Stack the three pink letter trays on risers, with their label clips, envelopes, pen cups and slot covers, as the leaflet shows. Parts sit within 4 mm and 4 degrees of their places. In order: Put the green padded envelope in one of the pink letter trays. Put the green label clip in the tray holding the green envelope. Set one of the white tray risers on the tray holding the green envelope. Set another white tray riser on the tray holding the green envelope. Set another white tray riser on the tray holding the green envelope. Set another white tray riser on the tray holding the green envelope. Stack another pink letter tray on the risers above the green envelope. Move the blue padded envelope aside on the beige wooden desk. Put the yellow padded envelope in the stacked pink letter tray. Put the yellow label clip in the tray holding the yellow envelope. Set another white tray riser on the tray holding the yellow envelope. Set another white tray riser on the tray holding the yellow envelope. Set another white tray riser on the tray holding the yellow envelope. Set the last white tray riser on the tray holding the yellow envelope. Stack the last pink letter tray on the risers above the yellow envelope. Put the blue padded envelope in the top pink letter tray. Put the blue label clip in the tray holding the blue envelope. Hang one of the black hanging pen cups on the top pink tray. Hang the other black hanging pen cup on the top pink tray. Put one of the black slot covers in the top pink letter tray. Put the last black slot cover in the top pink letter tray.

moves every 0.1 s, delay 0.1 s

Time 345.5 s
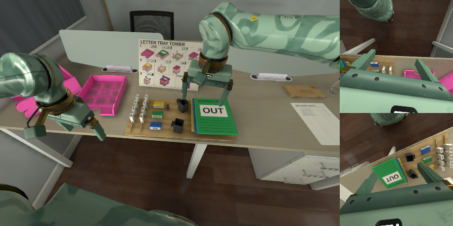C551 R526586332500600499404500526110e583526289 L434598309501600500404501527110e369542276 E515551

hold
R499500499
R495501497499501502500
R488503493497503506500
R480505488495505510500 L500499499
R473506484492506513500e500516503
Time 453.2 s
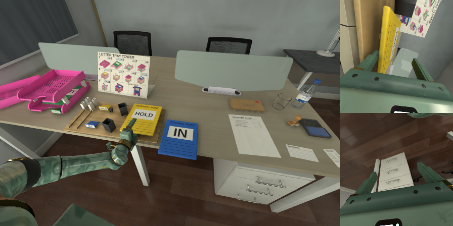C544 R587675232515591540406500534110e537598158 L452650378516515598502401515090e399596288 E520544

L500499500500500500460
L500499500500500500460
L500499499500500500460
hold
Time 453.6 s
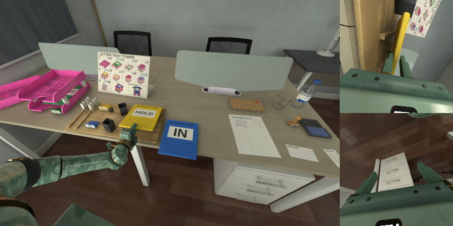C544 R587675232515591540406500534110e537598158 L452650378516515598502401515011e398596288 E520544

L500497500
L501484498
L501469498500500500497
L503457503498502501500
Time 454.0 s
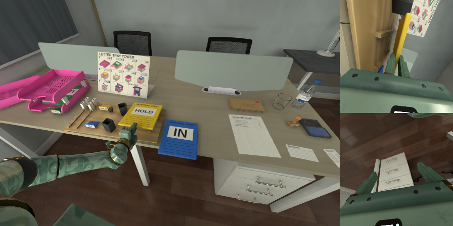C544 R587675232515591540406500534110e537598158 L453645377516516597502401515010e397595287 E520544

L507450510497503501500
L509448515496504501500e486469515
L509448517496505501500e489467517
L509449518496505501500
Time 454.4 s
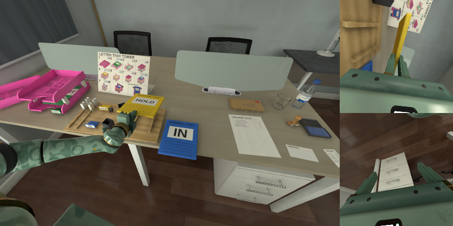C544 R587675232515590540406500534110e537598158 L455624382520522595505402522010e389584291 E520544

L509451517496504501500
L508457515497504501500
L507465512498503500500
L504480506
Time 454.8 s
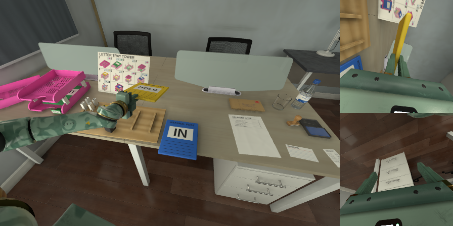C544 R587675232515590540406500534110e537598158 L459605389526529592509404528010e386572297 E520544

L501494501500501500500
hold
hold
hold
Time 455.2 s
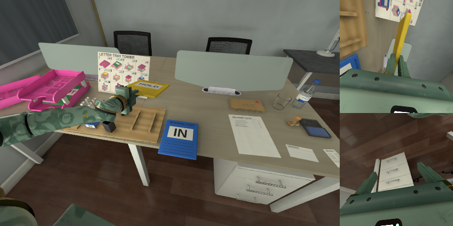C544 R587675232515590540406500534110e537598158 L460602390527530591509405528010e386569298 E520544

B500501500
L500499500 B501504501
B502509502
B502515502
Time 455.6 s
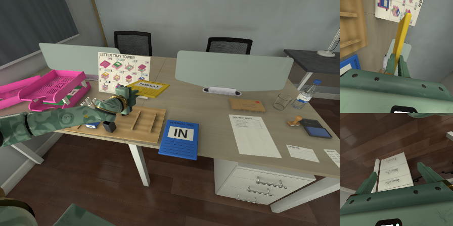C544 R587675232514590540406500534110e537598158 L459601390527530592509404528010e386569298 E520544

B503520503
B504524504
B504528504
B505533505
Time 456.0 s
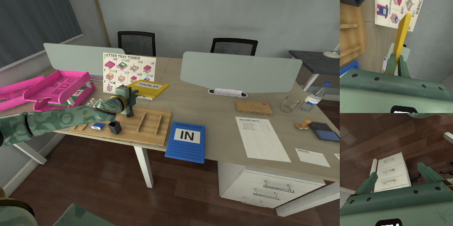C544 R587675232515590540406500534110e538598157 L460602390527530592509404528010e387569298 E520544

B505538506
B506541506
B507544506
B507548507
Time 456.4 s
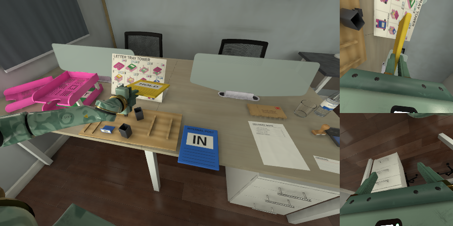C544 R587675232515590540406500534110e539598157 L460602390527530592509404528010e389569297 E520544

B507551508
B508553508
B508554508
B508556509
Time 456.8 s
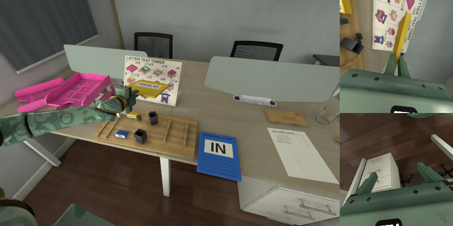C544 R587675232515590540406500534110e539598157 L460602390527530592509404528010e389569297 E520544

B508557509
B509558509
B509558509
B508559509
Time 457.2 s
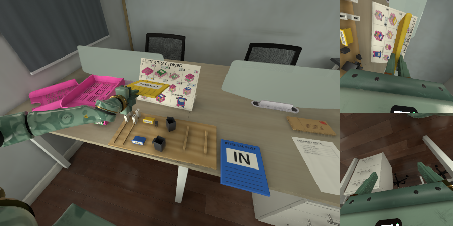C544 R587675232515590540406500534110e539598156 L460602390527530592509404528010e389569297 E520544

B508559509
B508557509
B508556509
B508553508
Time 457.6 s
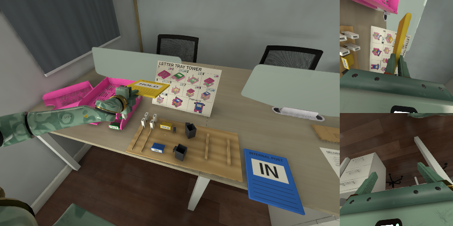C544 R587675232515591540406500534110e539598156 L460602390527530592509404528010e389569297 E520544

B508552507
B507549507
B507546507
B507543507
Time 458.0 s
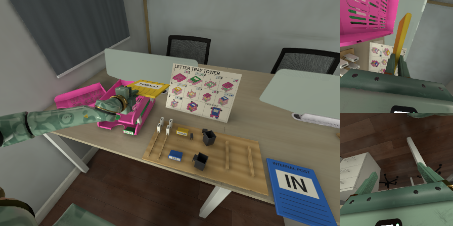C544 R587675232515591540406500534110e539598157 L460602390527530591509404528010e389569297 E520544

B506538506
B505534505
B504531505
B504527504
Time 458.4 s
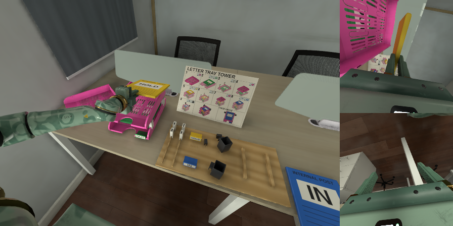C544 R587675232515591540406500534110e538598157 L460602390527530592509404528010e388569298 E520544

B503522503
B503517503
B502512502
B501507501
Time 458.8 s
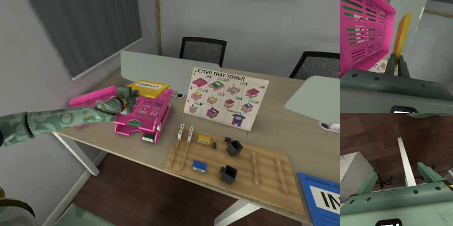C544 R587675232515591540406500534110e537598158 L460602390527530591509404528010e386569298 E520544

hold
hold
hold
hold
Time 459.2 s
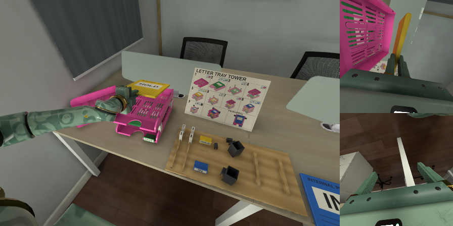C544 R587675232515591540406500534110e537598158 L460602390527530592509404528010e386569298 E520544

hold
L498506499
L496512499500499500500
L496514499
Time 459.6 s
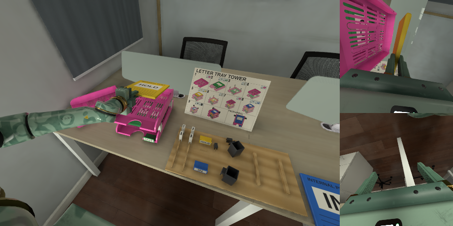C544 R587675232515591540406500534110e537598158 L459604390527530592509405528010e386569298 E520544

L497512499
L499507499
hold
hold
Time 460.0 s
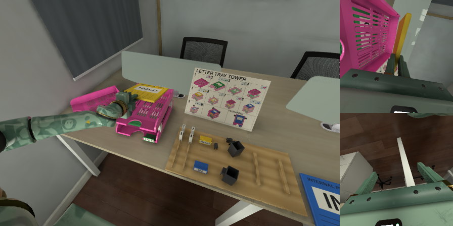C544 R587675232515591540406500534110e537598158 L458608390527530592509405529010e386572297 E520544

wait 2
L500512504501499499500
L501524508
L502527507
L501523505
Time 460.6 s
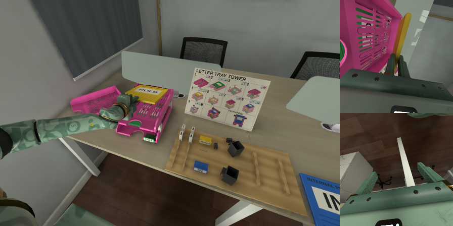C544 R587675232515591540406500534110e537598158 L458613392526529592508404528010e389575298 E520544

L500521502
L500517500
L500510499
hold
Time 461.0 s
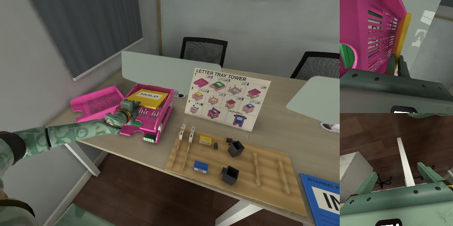C544 R587675232515591540406500534110e537598158 L459623393526529592508404528010e392581297 E520544

hold
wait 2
L500500502
L501500504
L501499503499500500500
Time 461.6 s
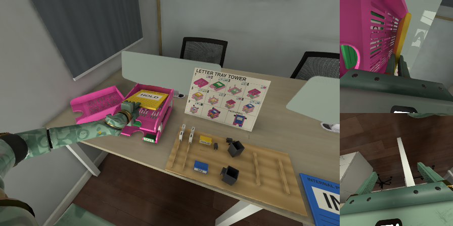C544 R587675232515591540406500534110e537598158 L459624393526529592507404528010e393582297 E520544

hold
hold
hold
L500500500500500500520
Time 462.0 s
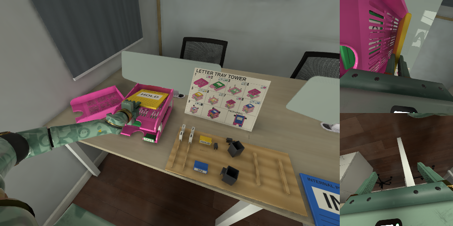C544 R587675232515590540406500534110e537598158 L459624394526529592507404528010e393581298 E520544

hold
hold
hold
L500502499497500501500
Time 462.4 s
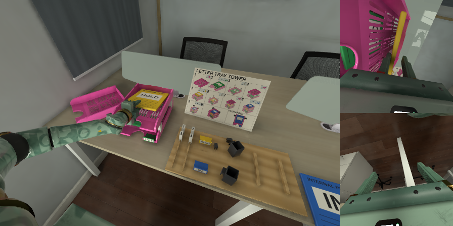C544 R587675232515591540406500534110e537598158 L459624394526529592507404528030e393581298 E520544

L499507498493499502500
L498514498488499503500
L498521497484500505500
L498521496485500505500
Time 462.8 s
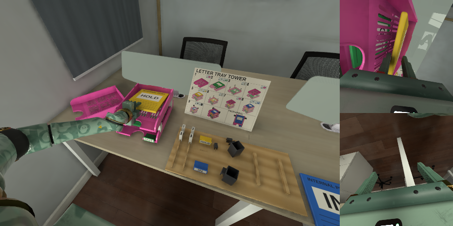C544 R587675232515590540406500534110e537598158 L459628393524543587511410541030e393579300 E520544

L498518495488500503500
L498511492492500502500
L496504488496500501500
L496493484
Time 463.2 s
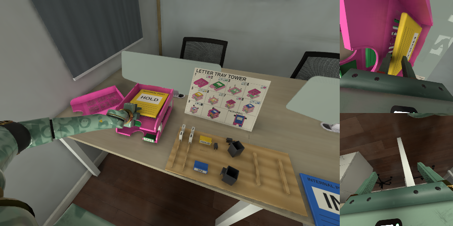C544 R587675232515591540406500534110e537598158 L458635390522557579515418555030e394576303 E520544

L496481482
L502475480497499501500
L514475478493498501500
L527477478489496501500e508491513
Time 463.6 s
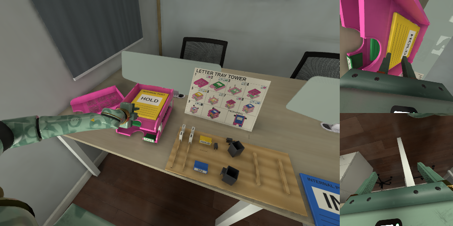C544 R587675232515590540406500534110e537598158 L458627382521560577515420558030e389572300 E520544

L537483478485495502500
L542487478483496503500
L544489477482496503500
L544494477482495502500
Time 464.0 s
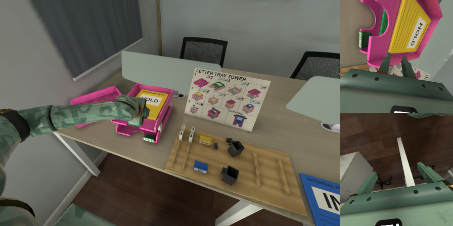C544 R587675232515591540406500534110e537598158 L474620372515576563513435575030e396570308 E520544

L544504478482495502500
L544514478482495502500
L542521477483496503500
L542524477483496503500
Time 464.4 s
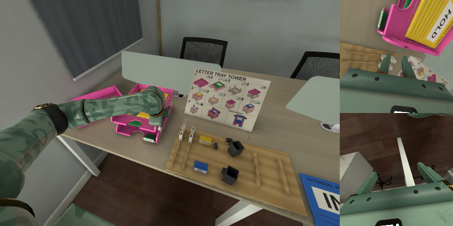C544 R587675232515591540406500534110e537598158 L493623362508591541509458590030e415574318 E520544

L543524477483495502500
L542524477483495502500
L542524477483496502500
L539521479485496502500
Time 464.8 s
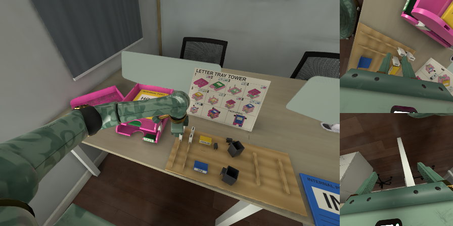C544 R587675232515591540406500534110e537598158 L512634352502599516504484599030e437578321 E520544

L532517483488497501500
L521511488492498500500
L509504494
hold
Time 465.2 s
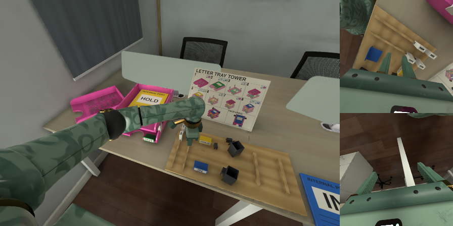C544 R587675232515591540406500534110e536598158 L523641345500600500500500600030e454580319 E520544

L499500501
hold
hold
hold
B502502496
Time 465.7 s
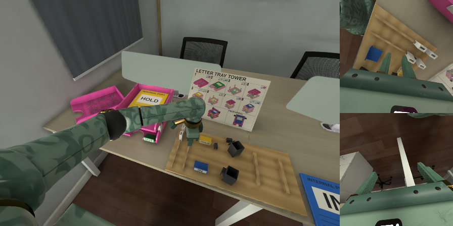C544 R587675232515591540406500534110e537598158 L524641345501600500500500600030e455580319 E520544

B507510483
B515519466
B522527451
B527532442
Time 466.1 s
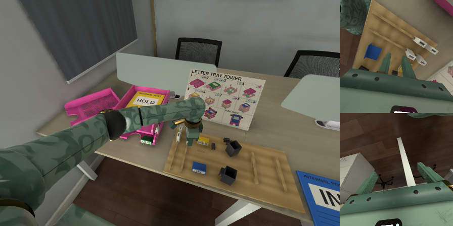C544 R587675233514590540406500534110e536598159 L524641346501600500500500600030e454580320 E520544

B529535437
B527533441
B523528449
B517521462
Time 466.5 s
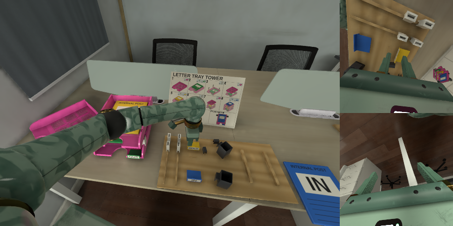C544 R587675232515591540406500534110e537598158 L524641345501600500500500600030e455580319 E520544

B509512479
hold
hold
hold
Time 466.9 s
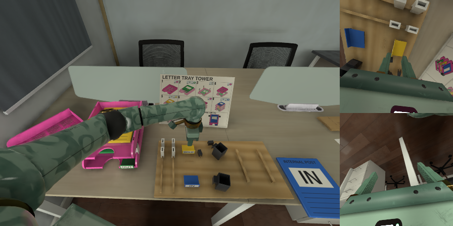C544 R587675232515591540406500534110e537598158 L524641345501600500500500600030e455580319 E520544

L500500500
hold
hold
hold
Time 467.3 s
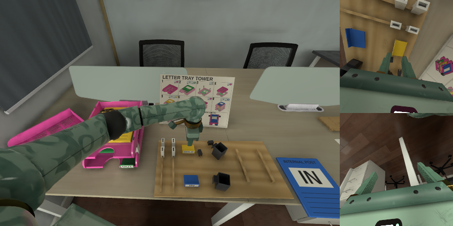C544 R587675232515591540406500534110e537598158 L524641345501600500500500600030e455580319 E520544

hold
hold
L500506500
L500512500
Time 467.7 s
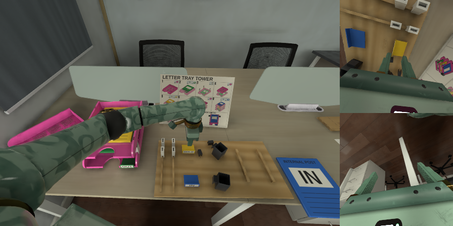C544 R587675232515591540406500534110e537598158 L524641345501600500500500600030e455580319 E520544

L499514499
L499512499
L500507500
hold
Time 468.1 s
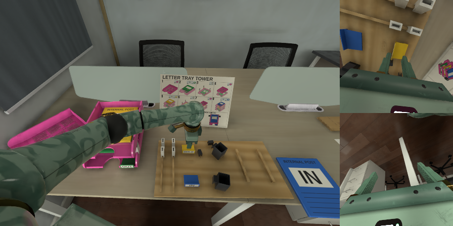C544 R587675232515591540406500534110e537598158 L524647345500600500500500600030e456583318 E520544

hold
hold
hold
Le501504497
Le503512492
